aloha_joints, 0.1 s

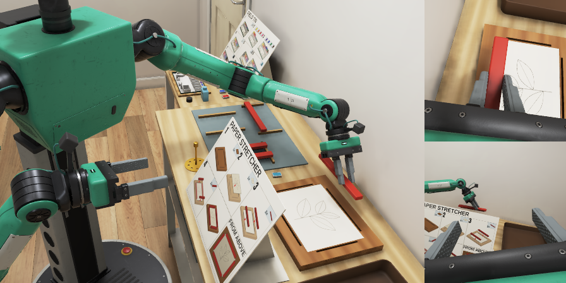R joints 27 28 -3 127 -94 65 -38, 533 -134 438, 41 91 -7, 88 -37 31, 110. L joints 29 53 -20 82 -106 64 -30, 687 478 134, 52 -33 -79, -54 -84 0, 23. Torso joints 704. Base. Camera 1054 -566 968, -54 63 -56, 75 66 2
[0.512, 0.925, -0.356, 1.434, -1.848, 1.119, -0.518, 0.21, 0.478, 0.487, -0.056, 2.213, -1.640, 1.129, -0.659, 1.00, 0.704, 0.000, 0.000, 0.000]

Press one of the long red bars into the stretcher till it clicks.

[0.597, 0.831, -0.418, 1.328, -1.913, 1.100, -0.530, 0.00, 0.478, 0.487, -0.055, 2.214, -1.639, 1.130, -0.659, 1.00, 0.704, 0.000, 0.000, 0.000]
